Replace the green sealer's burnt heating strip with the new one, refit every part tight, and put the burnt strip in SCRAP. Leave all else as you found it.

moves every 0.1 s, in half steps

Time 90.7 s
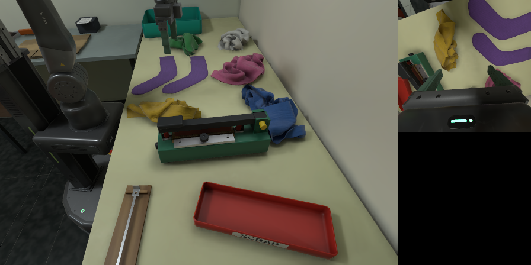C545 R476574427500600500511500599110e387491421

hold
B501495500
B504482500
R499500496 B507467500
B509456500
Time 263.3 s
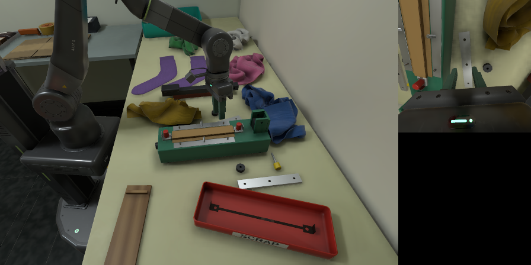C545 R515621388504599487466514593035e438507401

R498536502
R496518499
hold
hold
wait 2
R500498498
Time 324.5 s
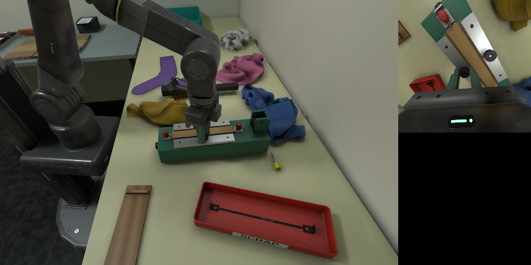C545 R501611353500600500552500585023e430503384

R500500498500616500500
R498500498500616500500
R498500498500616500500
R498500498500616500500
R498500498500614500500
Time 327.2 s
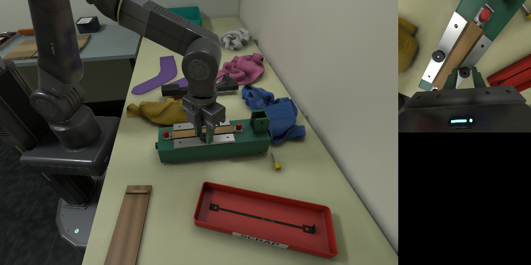C545 R502611353500600500577500437034e430503384

R498498500500388500500
R498498500500388500500
R498498500500386500500
R498498500500386500500
R498498500500388500500
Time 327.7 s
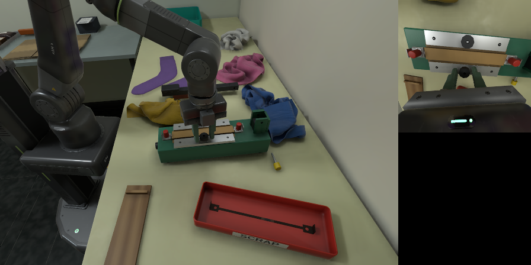C545 R502611353500600499593500537034e430503384

R498498500500388500500
R498498500500388500500
R498498500500388500500
R498500500500388500500
R498500500500388500500
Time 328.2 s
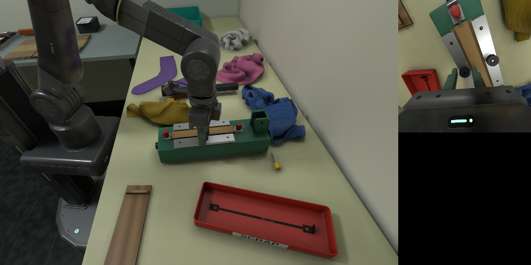C545 R502611353501600500514500599034e430503384

R498498502500388500500
R498498502500388500500
R498498500500388500500
R498498500500388500500
R498498500500388500500
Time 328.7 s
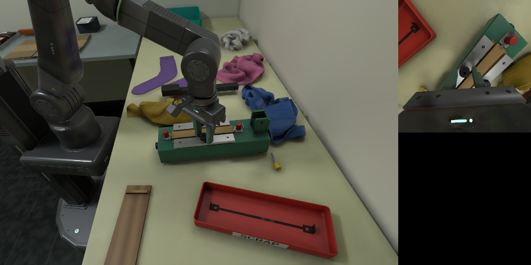C545 R502611353500600500421500561034e430503384

R498500500500386500500
R498500500500386500500
R498498500500388500500
R498498502500388498500
R498498502500388498500
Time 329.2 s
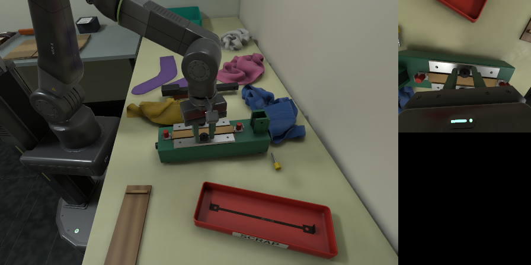C545 R502611353500600500408500461034e430503384

R498498500500396500466
R498498500500434500500
hold
hold
R498498500500500500500
hold
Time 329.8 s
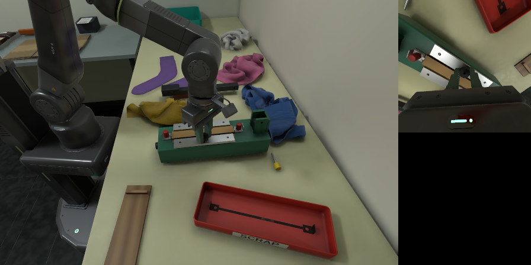C545 R502611353500600500431500428023e430503384

R498498500500508500500
R498498500500548500500
R498498500500590500500
R498498500500608500500
R498498500500612500500
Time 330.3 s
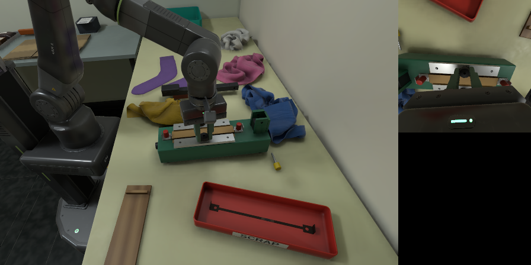C545 R502611353500600501401500486023e430503384

R498498500500612500500
R498498500500612500500
R498498500498612500500
R498498500500612500500
R498498500500612500500
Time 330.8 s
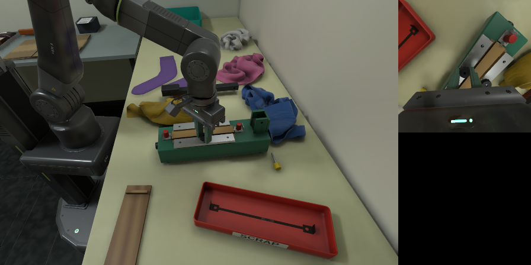C545 R502611353500600500439500579023e430503384

R498498500500612500500
R498498500500612500500
R498498500500612500500
R498498500500612500500
R498498500500614500500
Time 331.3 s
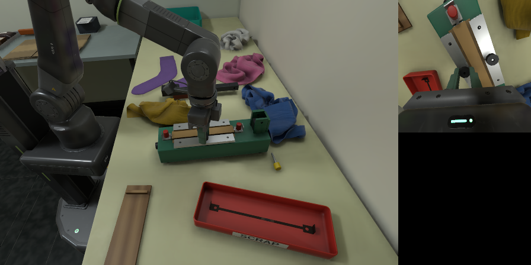C545 R502611353500600500539500592023e430503384

R498498500500614500500
R498498500500612500500
R498498500500612500500
R498498500500612500500
R498498500500612500500
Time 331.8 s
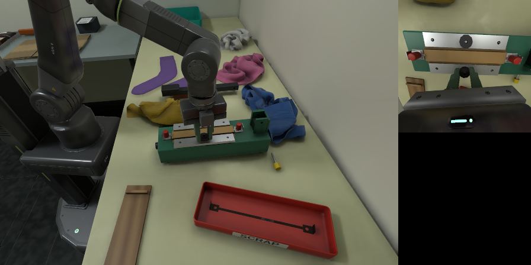C545 R502611353500600500599500512023e430503384

R498498500500612500500
R498498500500612500500
R498498500500612500500
R498498500500614500500
R498498500500614500500
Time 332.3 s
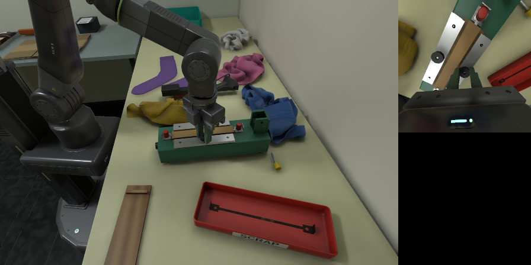C545 R502611353500600500567500426023e430503384

R498498500500612500500
R498498500500604500500
R498498500500566500500
hold
hold
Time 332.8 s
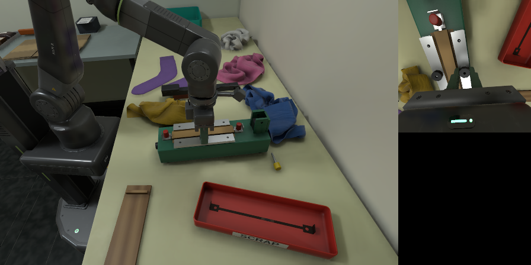C545 R502611353500600500502500400023e430503384

R498498500500500500500
hold
R498498500500500500511
hold
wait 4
R498500502500492500500
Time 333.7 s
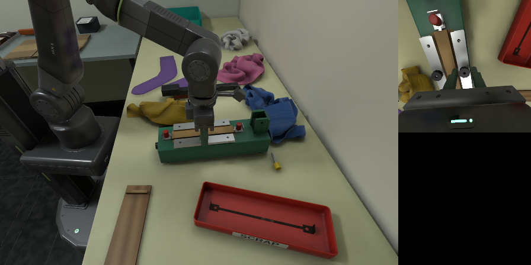C545 R502611353500600500502500400034e430503384

R498500502500454500500
R498498500500412500500
R498498500500392500500
R498498500500388500500
R498498500500386500500
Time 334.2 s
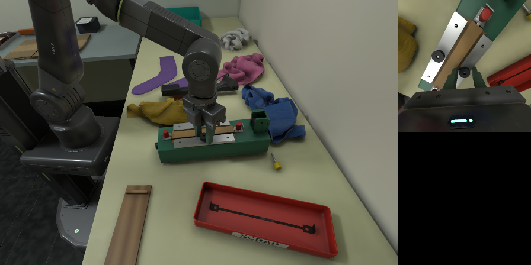C545 R502611353499600500578500437034e430503384

R498498500502388500500
R498498500502388500500
R498498500500388500500
R498498500500388500500
R498500502500388500500
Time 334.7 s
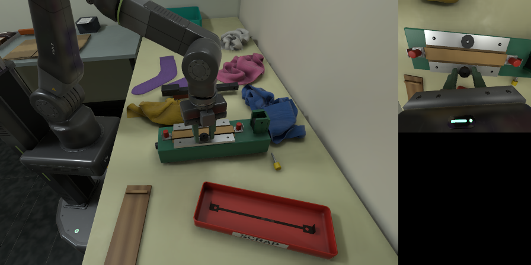C545 R502611353500600500593500537034e430503384

R498500500500388500500
R498498500500386500500
R498498500500386500500
R498498500500388500500
R498498500500388500500
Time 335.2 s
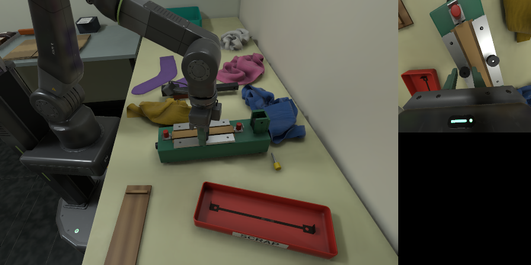C545 R502611353500600500513500599034e430503384

R498498500500388500500
R498498502500388500500
R498498502500388500500
R498498500500388500500
R498500500500388500500
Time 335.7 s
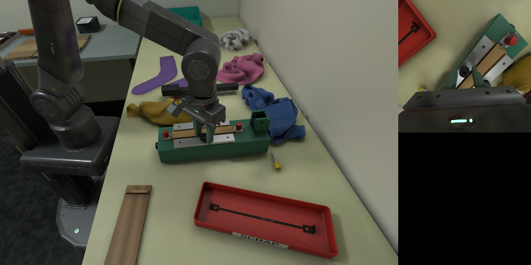C545 R502611353500600500420500561034e430503384

R498500500500388500500
R498498500500388500500
R498498500500388500500
R498498500500386500500
R498498500500386500500
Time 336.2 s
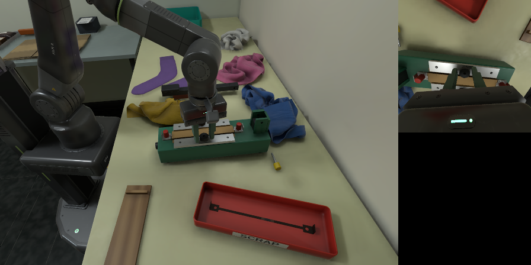C545 R502611353500600500408500460034e430503384

R498498500500396500466
R498498502500436500500
R498498502500476500500
hold
hold
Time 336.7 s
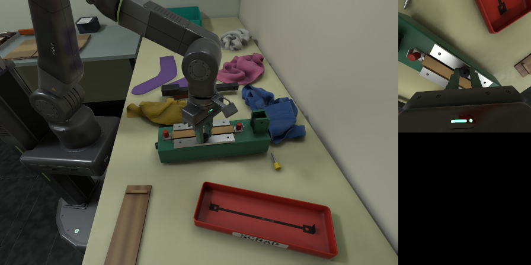C545 R501611353500600500431500427023e430503384

hold
R498500500500508500500
R498500500500548500500
R498500500500590498500
R498500500500608498500
R498500500500612500500
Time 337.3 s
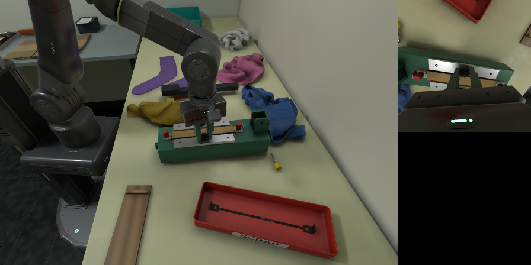C545 R502611353500600500403500475023e430503384

R498500500500614500500
R498500500500614500500
R498500500500612500500
R498500500500612500500
R498500500500612500500
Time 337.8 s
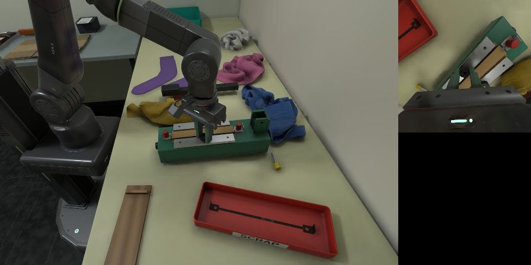C545 R502611353500600500431500572023e430503384

R498500500500612500500
R498500500500612500500
R498500500498614500500
R498500500498614500500
R498500500500612500500
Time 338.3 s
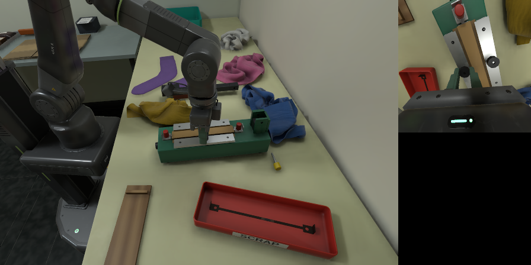C545 R502611353500600500529500596023e430503384

R498500500500612500500
R498500500500612500500
R498500500500612500500
R498500500500614500500
R498500500500614500500
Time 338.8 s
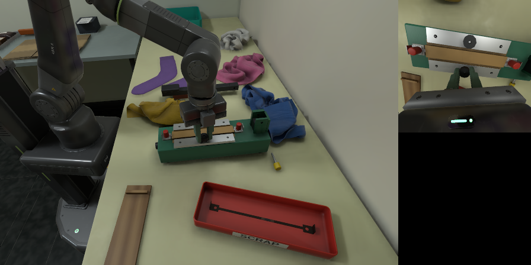C545 R502611353500600500598500522023e430503384

R498500502500612500500
R498500502500612502500
R498500502500612502500
R498500500500612500500
R498500500500614500500
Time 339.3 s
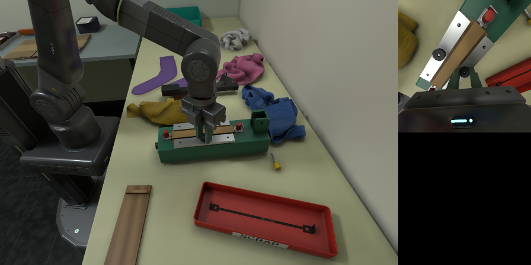C545 R501612353500600500567500426023e430503384

R498500500500614500500
R498500500500604500500
R498500500500566500500
hold
hold
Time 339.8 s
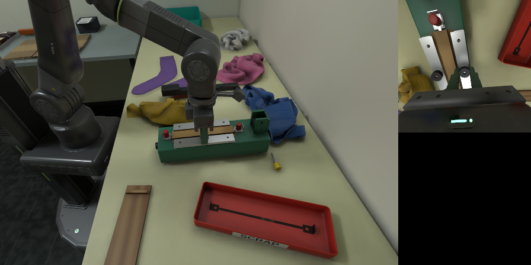C545 R501612353500600500501500400023e430503384

hold
R498500500500500500511
hold
hold
hold
R500498502500474500500
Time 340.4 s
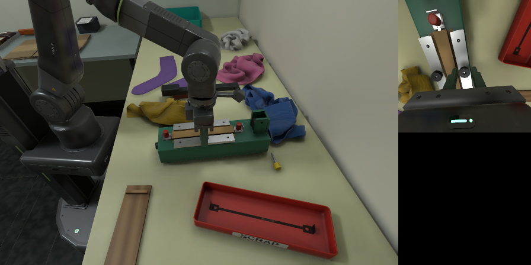C545 R501612353500600500501500400034e430503384

R500498502500430500500
R498498500500400500500
R496498501500390500500
R498498500500388500500
R498498500500386500500
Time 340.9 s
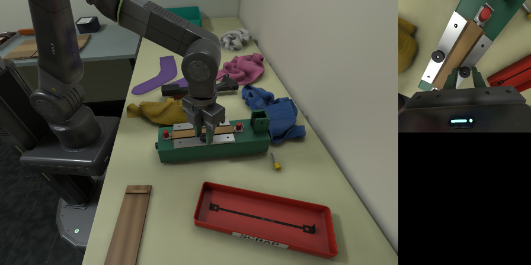C545 R502612353500600500577500436034e430503384

R498498500500386500500
R498498500500388500500
R498498500500388500500
R498498500500388500500
R498498500500388500500
